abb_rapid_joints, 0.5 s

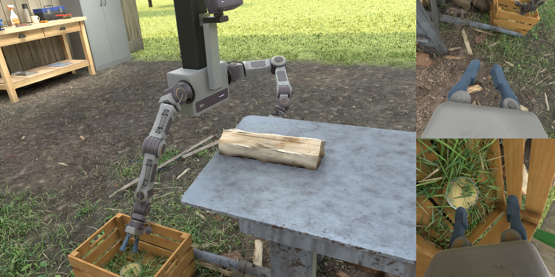R joints 22 56 51 40 -1 26 105, 102 -671 153, 13 -69 -71, 13 -69 71, 72. L joints 98 46 57 109 12 -22 69, 370 58 452, 0 -82 -57, -100 0 0, 20. Torso joints 12. Base. Camera 1131 -1254 1137, -60 68 -42, 77 63 -10
T_ROB_R: MoveAbsJ [21.7,56.0,50.6,39.9,-1.3,26.0,105.1], vmax, fine, tool0;
T_ROB_R: g_MoveTo 71.5;
T_ROB_L: MoveAbsJ [97.8,46.4,56.7,108.8,12.2,-22.0,68.9], vmax, fine, tool0;
T_ROB_L: g_MoveTo 19.6;
Set_torso [11.8];
Set_base [0.0,0.0,0.0];

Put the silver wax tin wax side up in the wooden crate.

T_ROB_R: MoveAbsJ [46.6,85.3,44.3,84.1,-7.8,48.5,78.4], vmax, fine, tool0;
Set_base [0.0,-0.1,0.0];
